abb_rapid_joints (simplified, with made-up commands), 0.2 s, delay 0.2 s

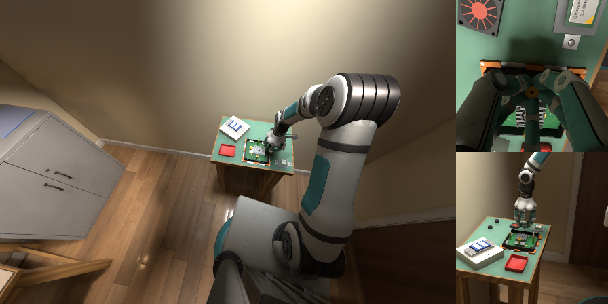R joints -13 36 110 0 34 -126, 545 114 66, 0 0 -100, -76 65 0, 12, tips 0 -15 146, 14 -5 146, 9 11 147, -8 12 146, -13 -4 146. Torso joints 704. Camera 7 209 834, 48 16 -86, 31 -95 0
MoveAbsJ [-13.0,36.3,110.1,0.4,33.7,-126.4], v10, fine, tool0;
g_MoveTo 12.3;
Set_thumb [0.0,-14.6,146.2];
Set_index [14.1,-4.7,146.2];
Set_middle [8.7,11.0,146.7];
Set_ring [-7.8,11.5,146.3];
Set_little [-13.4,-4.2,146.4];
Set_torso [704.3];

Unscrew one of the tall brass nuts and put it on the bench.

MoveAbsJ [-9.4,37.5,109.6,0.6,32.9,-81.3], v100, fine, tool0;
g_MoveTo 0.0;
Set_thumb [0.0,-6.7,142.3];
Set_index [2.1,-2.1,139.3];
Set_middle [1.2,0.8,139.8];
Set_ring [-1.5,0.7,139.7];
Set_little [-1.4,1.2,139.7];
